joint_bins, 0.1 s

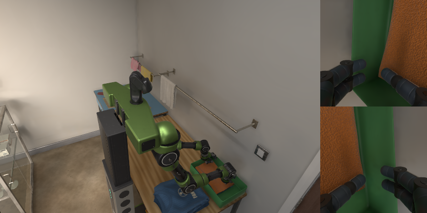R joints 5 20 70 6 -83 -11, 706 -241 83, 73 12 -67, 67 0 74, 22, tips 0 -20 146, 12 19 147, -12 19 147. L joints -25 29 56 0 -77 22, 704 -27 83, 74 -7 -67, -68 0 -74, 22, tips 0 20 145, 12 -19 147, -12 -19 147. Torso joints 699. Base. Camera -270 -794 1349, 41 73 -54, 88 -48 3

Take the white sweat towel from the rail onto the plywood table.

128 124 141 127 118 130 47 128 128 128 128 128 128 128 128 128 127 123 143 128 118 129 45 128 128 128 128 128 128 128 128 128 128 128 128 128
